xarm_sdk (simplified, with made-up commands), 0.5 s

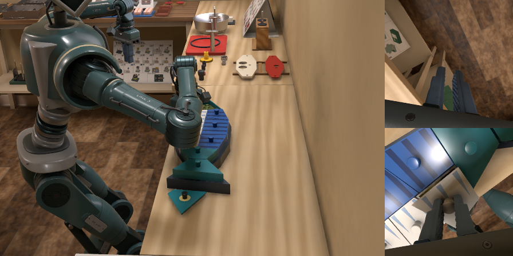R 338 -205 107, -1 -1 -100, -83 -55 1, 16. L 306 323 181, 0 1 -100, -36 93 1, 12. Base. Camera -176 -1565 847, 32 83 -45, 92 -38 -4
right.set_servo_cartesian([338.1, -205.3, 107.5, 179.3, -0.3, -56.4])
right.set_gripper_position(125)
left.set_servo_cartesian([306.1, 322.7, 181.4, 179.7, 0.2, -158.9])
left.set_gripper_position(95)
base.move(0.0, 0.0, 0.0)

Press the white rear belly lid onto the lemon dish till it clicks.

right.set_servo_cartesian([339.2, -203.4, 91.1, 179.6, 0.0, -57.2])
right.set_gripper_position(0)
left.set_servo_cartesian([306.0, 322.7, 181.4, 179.7, 0.2, -158.9])
base.move(0.0, -0.1, 0.0)
